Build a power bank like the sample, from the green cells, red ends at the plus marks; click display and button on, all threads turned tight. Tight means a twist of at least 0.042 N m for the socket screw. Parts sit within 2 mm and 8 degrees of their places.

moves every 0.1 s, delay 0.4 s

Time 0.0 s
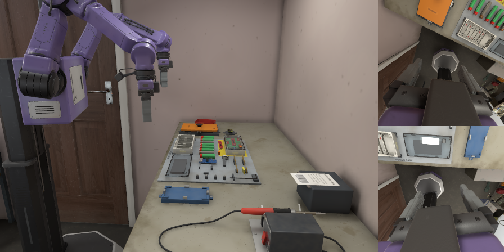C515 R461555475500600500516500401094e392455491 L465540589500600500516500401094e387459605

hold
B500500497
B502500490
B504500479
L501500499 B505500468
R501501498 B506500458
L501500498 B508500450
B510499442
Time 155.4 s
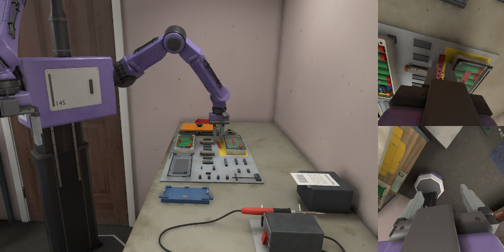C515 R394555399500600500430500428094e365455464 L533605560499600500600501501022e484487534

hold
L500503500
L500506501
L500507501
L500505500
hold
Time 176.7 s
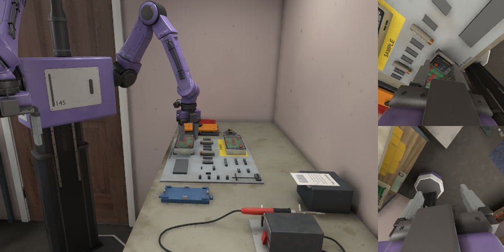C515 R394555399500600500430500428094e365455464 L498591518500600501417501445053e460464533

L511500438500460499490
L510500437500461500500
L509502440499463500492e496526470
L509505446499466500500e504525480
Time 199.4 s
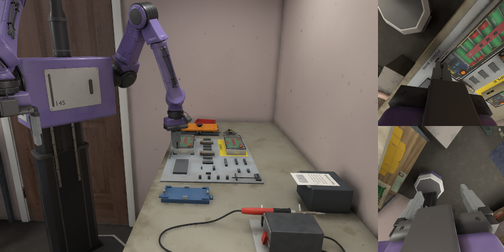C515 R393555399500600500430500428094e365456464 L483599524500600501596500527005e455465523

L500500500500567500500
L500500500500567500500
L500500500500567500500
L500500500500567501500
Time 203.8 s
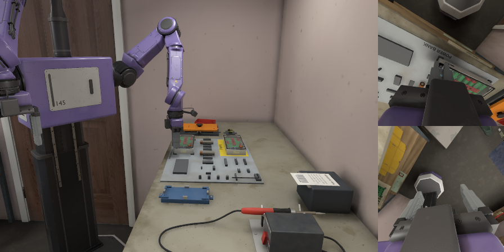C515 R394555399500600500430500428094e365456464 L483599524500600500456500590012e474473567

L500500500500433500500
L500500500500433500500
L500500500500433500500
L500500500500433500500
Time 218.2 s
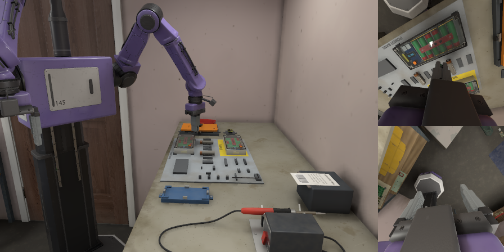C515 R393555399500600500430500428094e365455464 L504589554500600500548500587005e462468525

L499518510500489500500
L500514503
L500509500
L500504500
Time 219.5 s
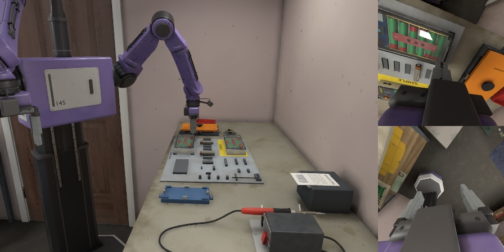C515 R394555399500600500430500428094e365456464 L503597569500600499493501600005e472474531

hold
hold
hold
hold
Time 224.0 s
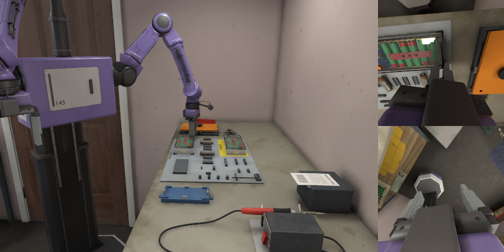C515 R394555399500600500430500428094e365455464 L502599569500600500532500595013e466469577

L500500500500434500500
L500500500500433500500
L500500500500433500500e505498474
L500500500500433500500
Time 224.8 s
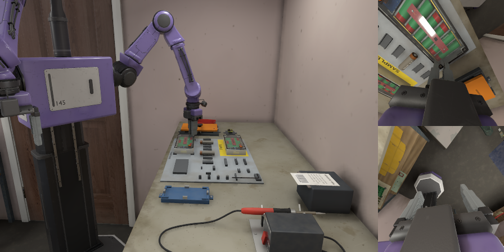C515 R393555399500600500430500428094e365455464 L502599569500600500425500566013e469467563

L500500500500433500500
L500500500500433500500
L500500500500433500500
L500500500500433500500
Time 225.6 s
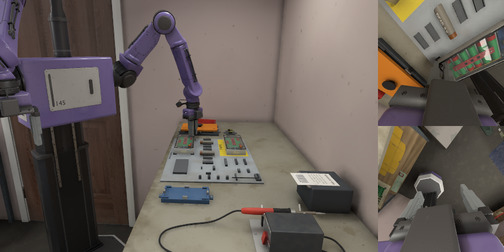C515 R394555399500600500430500428094e365456464 L502599569500600500442500419013e472469546

L500500500500433500500e501510476
L500500500500433500500
L500500500500433500500
L500500500500433500500e501509483
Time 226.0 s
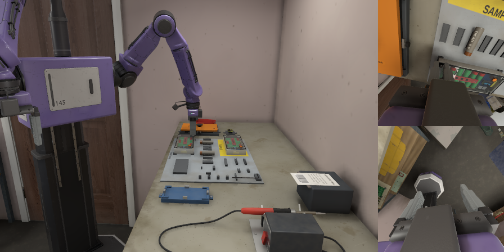C515 R394555399500600500430500428094e365455464 L502599569500600500521500402013e473472537

L500500500500433500500
L500500500500433500500
L500500500500433500500e501508487
L499500500500433500500
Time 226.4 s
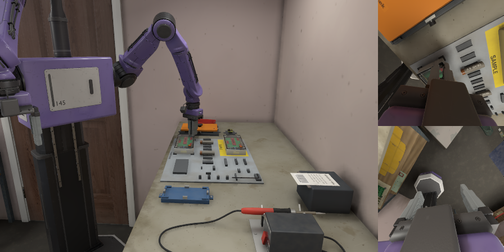C515 R394555399500600500430500428094e365456464 L502599569500600500586500449013e473476530

L500500500501432500500
L500500500501432500500e499506490
L500500500500432500500
L500499500500433500500e500505492
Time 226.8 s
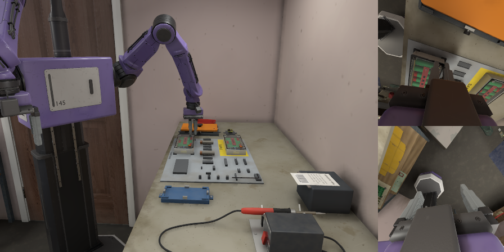C515 R394555399500600500430500428094e365455464 L502599569499600500596501530013e474479525

L500499500500437500500
L500500500501456500500
hold
L500500500500493500500
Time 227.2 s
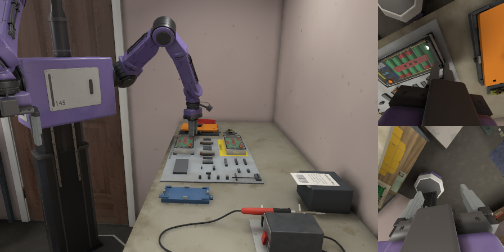C515 R394555399500600500430500428094e365456464 L502599569500600500542501591013e474481522

hold
hold
L500500500500500500487
hold
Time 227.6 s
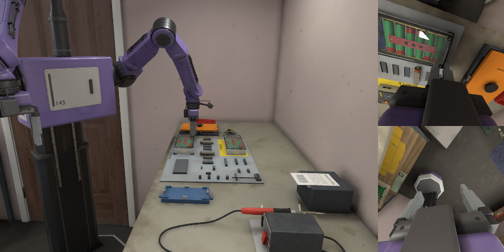C515 R394555399500600500430500428094e365455464 L502599569500600500494500600013e474481521

hold
hold
L499500500500504500500
L499500500500524500500e500500500
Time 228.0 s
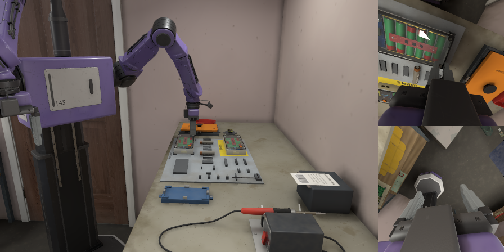C515 R393555399500600500430500428094e365455464 L502599569500600500493500600005e474481521

L499500500500546500500
L499500500500561500500e500497504
L499500500500566500500
L499500500499567500500e500496507
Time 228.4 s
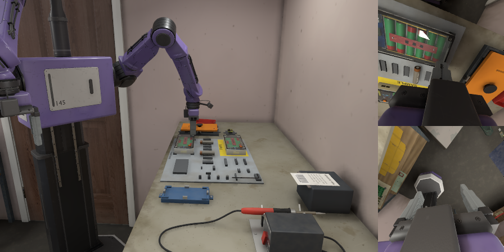C515 R394555399500600500430500428094e365455464 L502599569500600500497500600005e474481521

L499500500499567501500
L499500500500567501500
L499500500500567500500e500494510
L499500500500568500500
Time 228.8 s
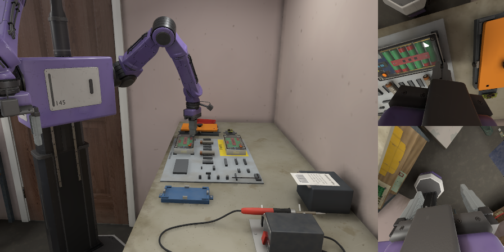C515 R394555399500600500430500428094e365455464 L502599569500600500564500577005e474480523

L499500499499568500500
L499500499500568501500e500492514
L499500499500567501500
L499500500500567501500
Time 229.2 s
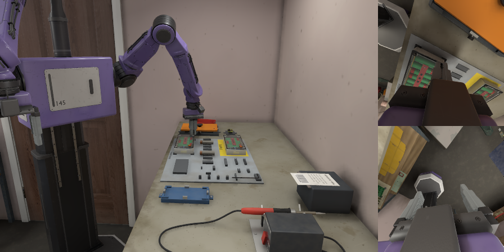C515 R394555399500600500430500428094e365455464 L502599569500600500600500505005e473477527

L499500500500567501500e499492520
L499500500499568501500
L499500500499568500500e498492521
L499500500499567500500
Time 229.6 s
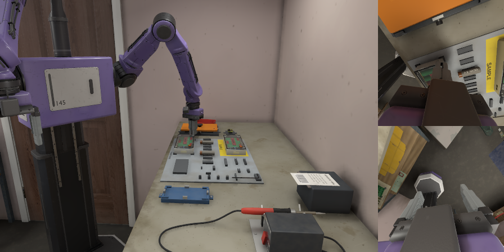C515 R394555399500600500430500428094e365455464 L502599569500600501571500430005e473474532

L499500500500567500500
L499500500500567500500
L499500500500568500500
L499500500500567500500
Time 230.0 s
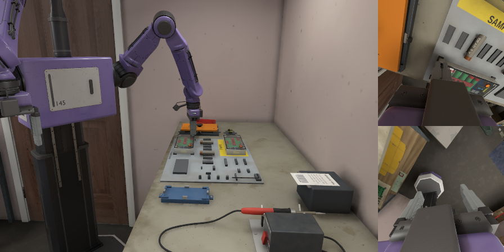C515 R394555399500600500430500428094e365456464 L503599569500600500495500400005e472471540

L499500500500567500500
L499500500500567500500
L499500500500568500500e497498522
L499500500500567501500
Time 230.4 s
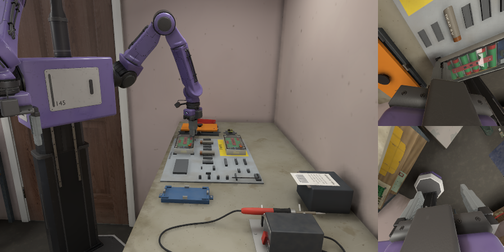C515 R394555399500600500430500428094e365456464 L502599569500600500423500436005e471468550

L499500500500567501500
L500500500500567501500
L500500500499567500500
L500500500499567500500
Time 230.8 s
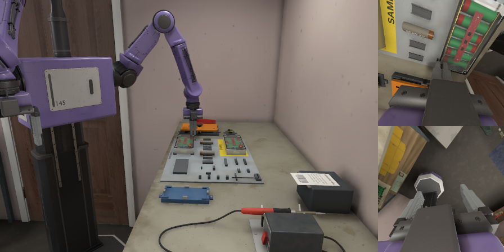C515 R394555399500600500430500428094e365456464 L502599569501600500401501514005e470467558

L500500500499567500500e495502524
L500500500500567500500
L500500499500563500500
L500500499500544500500
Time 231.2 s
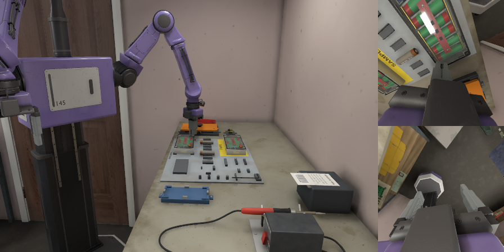C515 R394555399500600500430500428094e365456464 L502599569500600500444500583005e468467567

L500500499500522500510
L500500500500506500508
hold
L500500500
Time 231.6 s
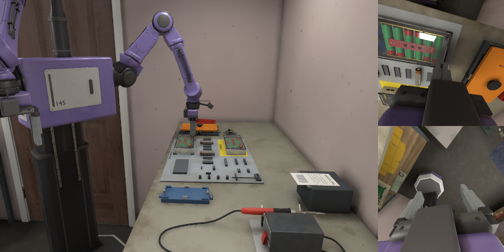C515 R394555399500600500430500428094e365456464 L502599569500600500521500598005e467468574

L500500500499496500500
L499500500499476500500
L500500500500454500500
L500500500500439500500
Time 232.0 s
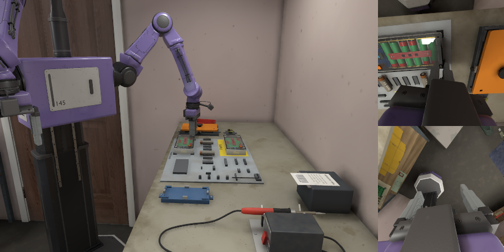C515 R394555399500600500430500428094e365456464 L502599568500600500532500595013e466469576

L500500500500434500500
L500500500500433500500
L499500500500433500500
L500499500500433500500
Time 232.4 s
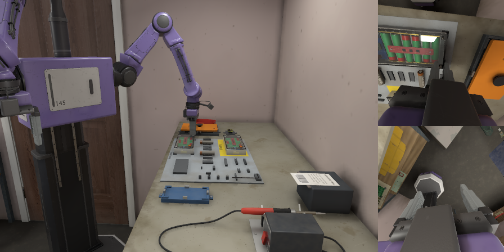C515 R393555399500600500430500428094e365456464 L502599569500600500497500600013e467468571

L500499500500433500500
L500500500500433500500
L500500500500433500500e506502473
L500500500500433500500
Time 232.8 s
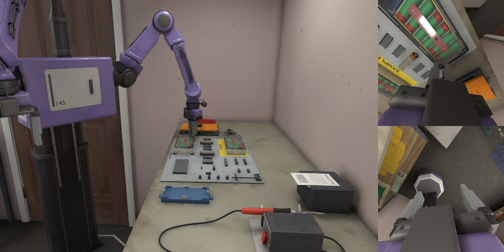C515 R394555399500600500430500428094e365456464 L502599569500600499424500565013e469467563

L500500500500433500500
L500500499500433500500
L500500500500433500500
L500500500500433500500
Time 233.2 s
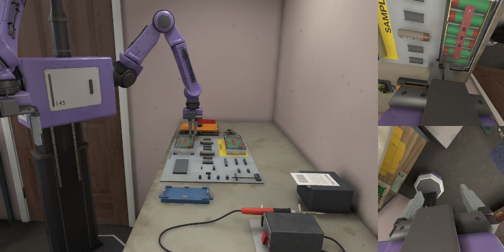C515 R394555399500600500430500428094e365455464 L502599569500600500401500488013e471468554

L500500500500433500500
L500500500500433500500e503509472
L500499500500433500500
L500499500500433500500
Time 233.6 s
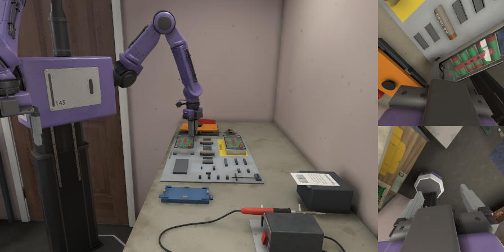C515 R394555399500600500430500428094e365455464 L502599569500600500442501418013e472469546

L500500500500433500500
L500500500500433500500e502511479
L500500500500433500500
L500500500500433500500
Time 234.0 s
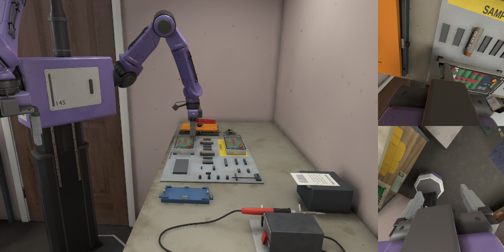C515 R394555399500600500430500428094e365455464 L502599569500600501522501402013e473472536

L500500500500432499500e501509485
L500500500500432499500
L499500500500432500500e500508486
L499500500500433500500
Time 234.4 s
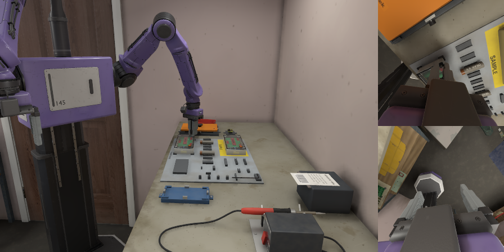C515 R394555399500600500430500428094e365455464 L502599569499600500587501450013e473476529

L500500500500433500500
L500500500500433500500e500506491
L500500500500433500500
L500500500500433500500
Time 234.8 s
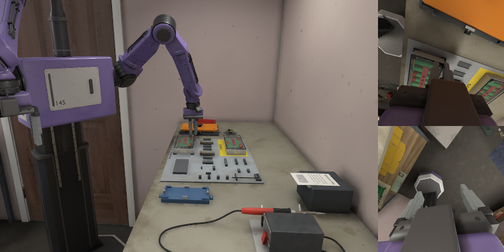C515 R393555399500600500430500428094e365455464 L502599569500600500595500531013e474479525

L500500500500436500500e500505493
L500500500500455500500
hold
hold
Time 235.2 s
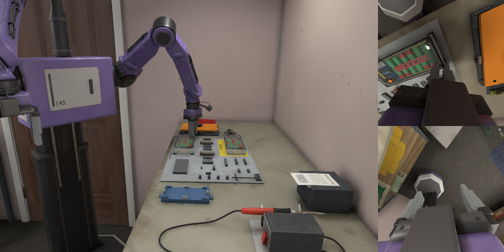C515 R394555399500600500430500428094e365455464 L502599569500600500542501591013e474481522

hold
hold
L500500500500500500487
hold
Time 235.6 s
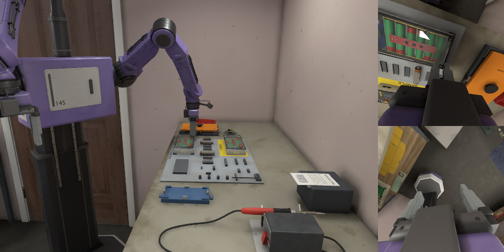C515 R394555399500600500430500428094e365455464 L502599569500600499493501600013e474482521

hold
hold
L500499500500512500500
L500500500500535500500
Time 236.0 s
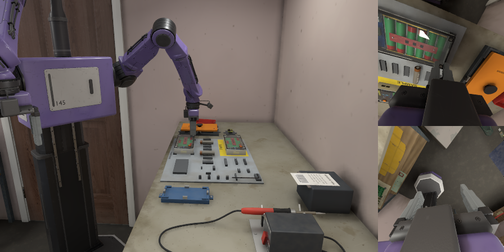C515 R394555399500600500430500428094e365455464 L502599569500600499493501600005e474482521

L500500500500554500500e499496504
L500500500500564500500
L500500500500567500500e500496505
L500500500500568500500
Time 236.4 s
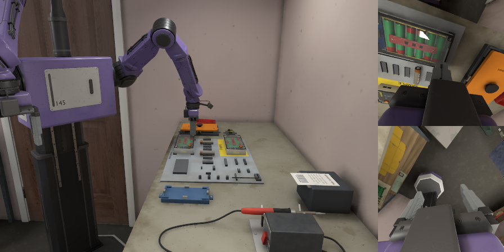C515 R394555399500600500430500428094e365455464 L502599569500600500508500600005e474481521

L500500499500568500500e500494507
L499500499500567500500
L499500499499567500500e499493510
L499500499499567500500
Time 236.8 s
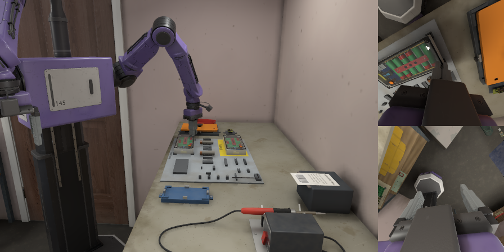C515 R394555399500600500430500428094e365455464 L502599569500600500578500563005e474480523

L499500499499568501500
L499500499500568501500e500492515
L499500499500568501500
L499500499499567500500e499491517
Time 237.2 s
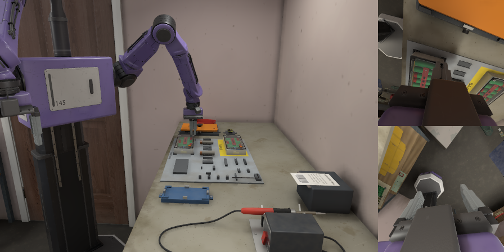C515 R394555399500600500430500428094e365456464 L502599569500600500599500485005e473477527

L499500499499567501500
L499500499499567501500
L499500500500568500500
L499500500500568500500
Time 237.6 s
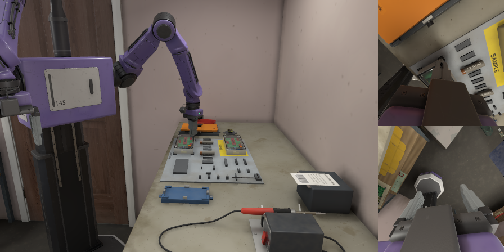C515 R394555399500600500430500428094e365455464 L503599569500600501556500417005e473474533

L499500500500567500500
L499500500500567501500e498493525
L499500500499567501500
L499500500499568501500
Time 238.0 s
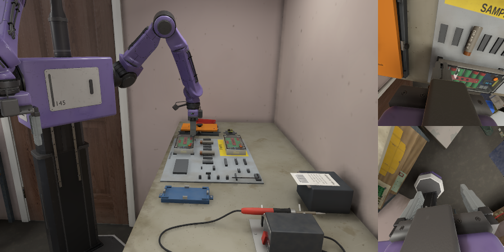C515 R394555399500600500430500428094e365456464 L503599569500600501476501403005e472471541

L499500500499567500500e497496524
L499500500500567500500
L499500500500567500500
L499500500500567500500
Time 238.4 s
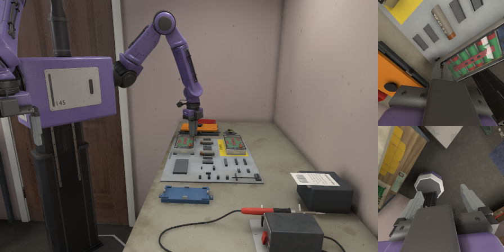C515 R394555399500600500430500428094e365455464 L502599569500600500412500453005e472468551

L500500500499567500500
L500500500499567500500
L500500500500567500500
L500500500500567500500e495501522
